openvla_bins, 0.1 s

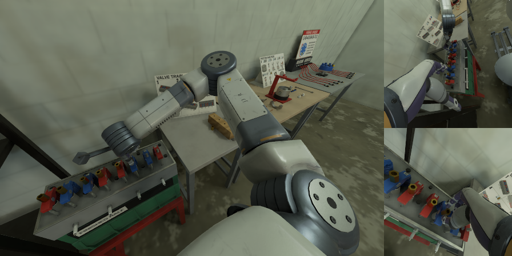R -249 127 516, 1 77 64, -57 -53 63, 11, tips 15 28 124, 15 66 126, 7 43 69, -10 41 60, -22 40 55. L -449 170 155, 0 76 65, -50 56 -66, 96, tips 15 12 123, 21 -106 124, 4 -106 125, -13 -107 122, -28 -104 102. Base. Head -40 40. Camera 551, 0 -76 -65

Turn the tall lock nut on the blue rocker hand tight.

129 128 128 129 99 103 30 128 128 128 128 128 128 128 128 128 128 129 129 128 128 129 128 128 128 128 128 128 255 128 128 128 128 128 128 128 128 128 128 128 128 128 128 128 128 128 128 128 128
